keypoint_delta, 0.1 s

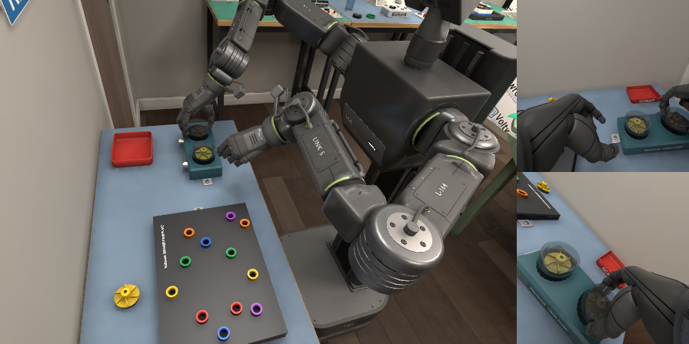R -110 518 696, 2 100 1, -91 2 -42, 53, tips 10 7 104, 20 72 105, 5 72 105, -8 33 49, -18 33 44. L -13 462 545, -31 82 47, 84 1 54, 24, tips 13 -14 105, 13 -64 105, 5 -37 62, -8 -34 56, -18 -33 50. Base. Camera 582, 7 69 72, 99 -11 0

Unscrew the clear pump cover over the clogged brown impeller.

R501502503458501519534498480t503521497i499488499m500488498r500502500l500501499 L500500500496500497504500502t500500500i500500500m500500500r500500500l500500500 B500500500
